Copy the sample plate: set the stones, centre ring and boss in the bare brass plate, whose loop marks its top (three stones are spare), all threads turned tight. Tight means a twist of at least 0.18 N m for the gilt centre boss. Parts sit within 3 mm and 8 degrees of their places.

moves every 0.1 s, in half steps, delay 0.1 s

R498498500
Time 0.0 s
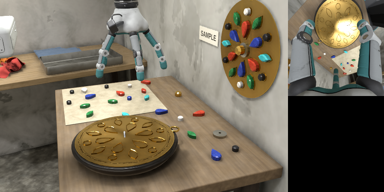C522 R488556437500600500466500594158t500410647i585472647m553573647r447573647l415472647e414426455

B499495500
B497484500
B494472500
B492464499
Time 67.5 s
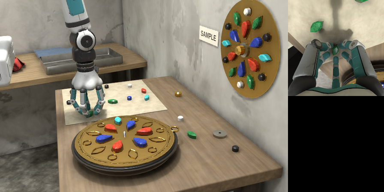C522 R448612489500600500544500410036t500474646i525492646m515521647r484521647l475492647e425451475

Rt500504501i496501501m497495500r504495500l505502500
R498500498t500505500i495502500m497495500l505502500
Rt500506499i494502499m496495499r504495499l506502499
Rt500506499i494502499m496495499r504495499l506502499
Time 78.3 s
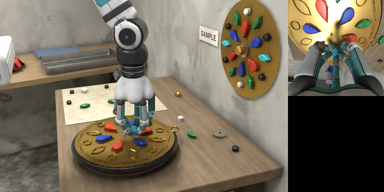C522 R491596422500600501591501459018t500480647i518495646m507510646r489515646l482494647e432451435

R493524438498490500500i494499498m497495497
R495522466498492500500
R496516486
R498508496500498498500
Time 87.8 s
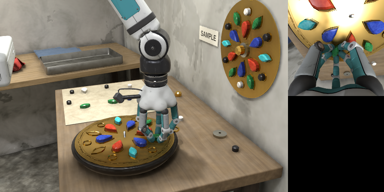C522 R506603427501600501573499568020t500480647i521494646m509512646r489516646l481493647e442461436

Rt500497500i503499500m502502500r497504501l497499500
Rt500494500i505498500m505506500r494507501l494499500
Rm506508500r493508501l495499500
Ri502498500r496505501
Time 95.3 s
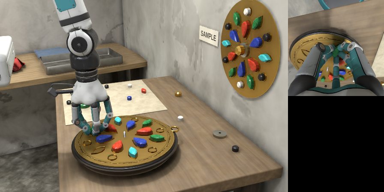C522 R459603438501600499574500568019t500483647i519495646m509512646r488517646l482494647e424445442

hold
Rt500499500i501500500m501501500r499501500l499500500
Ri502499501r499501500l499500500
Rt500497500i504499501m502502500r498502500l497499500
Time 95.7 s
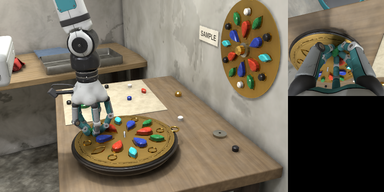C522 R460603438501600499574500568022t500481647i520495646m509513647r488519647l481494647e424445441

Rt500492499i509497501m505507500r496505500l494498500
Rt500493499i510496501m505507500r496504500
Rt500496500i510496501m504506500l497499500
Ri502499500r499500500
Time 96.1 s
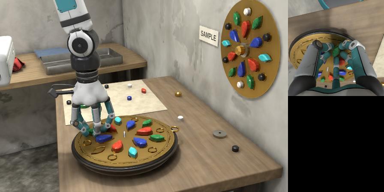C522 R460603438501600499574500568034t500475647i526492646m513518646r485523646l476492647e425445441

R498490500i497500500r500499500
R498478500i495501500r501498500
R498470516
R499464538
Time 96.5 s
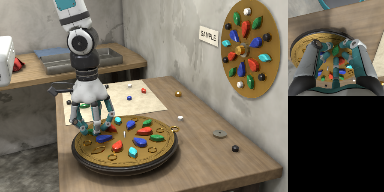C522 R460601438501600499574500568037t500474647i527491647m515521646r484522646l475492647e422444442

R498470568
R496484594
R490496608502502500500
R483502612
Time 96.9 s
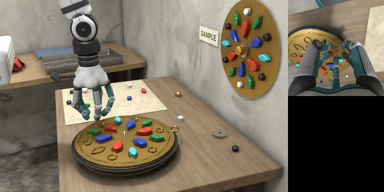C522 R459595452501600499574500568036t500474647i525492646m515521646r485521646l475492647e416440449

R478508610
R472512607
R466516603502502502500
R460520601
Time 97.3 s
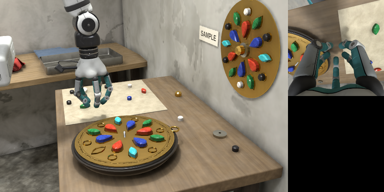C522 R454597477501600498574500567036t500474647i525492646m515521646r485521646l475492647e415441462

R454524597
R452526589504502500500
R458528573
R467528553
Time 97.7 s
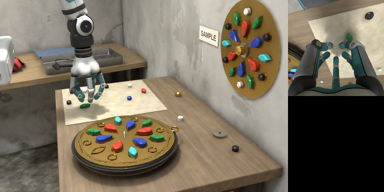C522 R446601496500600498575501566036t500474647i525492646m515521646r485521646l475492647e414445476

R479524532
R490518514
R494510502
hold
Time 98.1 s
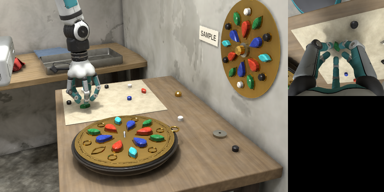C522 R440608507500600499576500565036t500474647i525492646m515521646r485521646l475492647e415449483

R498500498
hold
hold
R500508498500498500500
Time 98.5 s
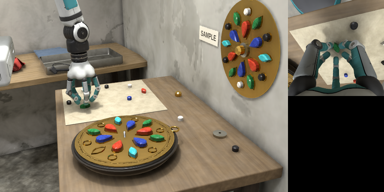C522 R439608507500600500576500565036t500474647i525492646m515521646r485521646l475492647e415449484

R500522498500494500500
R500524498
R500518498t500502499i499500500r500499500l502501499
R498510498t500506499i496501500m498497500r502496500l505502499
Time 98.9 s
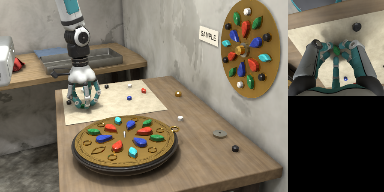C522 R439612507500600500574500567036t500474647i525492646m515521646r485521646l475492647e418452486

R498504498t500506500i496502500m497496500r503496500l505502500
Ri495502500r503496500l504501500
Rt500505500i495502500m497496500r503496500l504501500
Rt500505500i495501500m497496500r503496500l505501500
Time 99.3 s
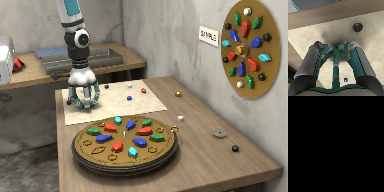C522 R439614507500600500574500567027t500479647i520493647m513518647r487517647l480494647e419453487

Rt500501500i499500500m497496500r501500500
Rm500500499l505502500
R498492496i500500499l505502500
R500478496l505502500
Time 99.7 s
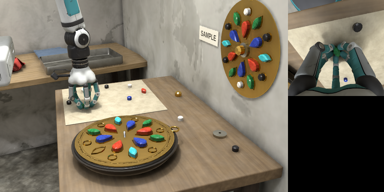C522 R439614507500600500574500567025t500480647i520494647m512517647r487517647l485495647e419453487

R510464480500496500500l505502499
R523456461500494500500t500504498i496501498m498497499r503496498l503501498
R540454431500492500500t500507497i491503496m495493497r505492496l507502495
R552458405500488500500r505493496
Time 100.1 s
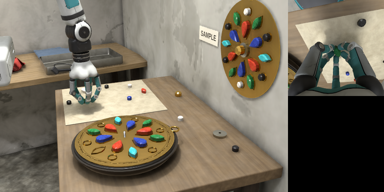C522 R442607503500600500572500569025t500481647i520494647m513517647r488517647l488496647e417448481

R556466391500488500500t500505498
R553472385500488500500i492501497m495494496r505496497
R549476381498486500500
R543478379498486500500
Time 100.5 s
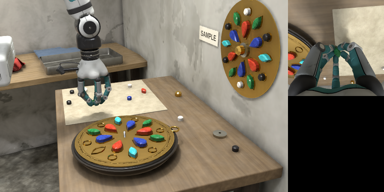C522 R456599478500600501565500576022t500482647i519494647m513516647r488515646l488496646e418443464

R537482377498486498500
R531486373498486498500
R525492371498488500500
R521496370498488500500
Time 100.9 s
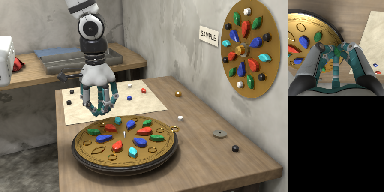C522 R464595450500600501556499583022t500482647i519494647m513516646r489515646l488496646e418441449

R513502374498486500500
R507508380496486500500
R502518398496488500500
R500524422498490498500i491501496m494494497r505497498l505501498
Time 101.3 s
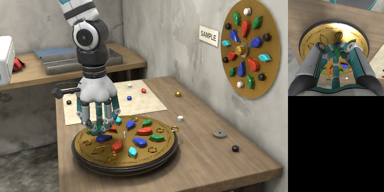C522 R467596424500600501547500588022t500482647i519494647m513516646r489515646l488496646e421443436

R499526454498494498500
R498522480498496500500
R498512494
hold
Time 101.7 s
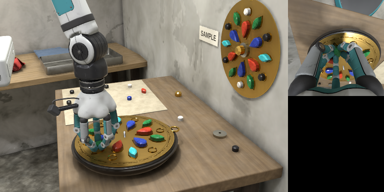C522 R467602415500600501543500590022t500482647i519494647m512516647r488515647l488496646e425447429

hold
hold
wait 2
R498500502m494494495r506497497
hold
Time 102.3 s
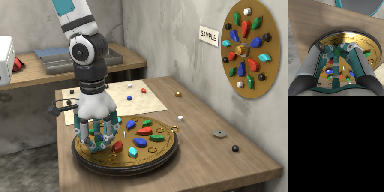C522 R467602415500600500543500590022t500482647i519494647m512516647r488515647l488496646e425447429

hold
R500500498
R500502496498500498500
R500504498
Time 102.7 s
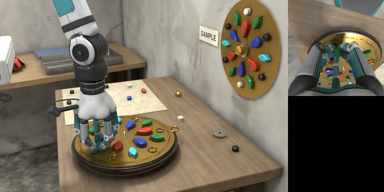C522 R467602415500600500543500590022t500482647i519494647m513516646r489515646l488496646e426447429

R498504500t500503498i493501497m495496497r505499498l504501498
R498504500t500501499i498500499m498498499r502499499l501500499
Rt500499500i501500500m500501500r499500500l499500500
hold
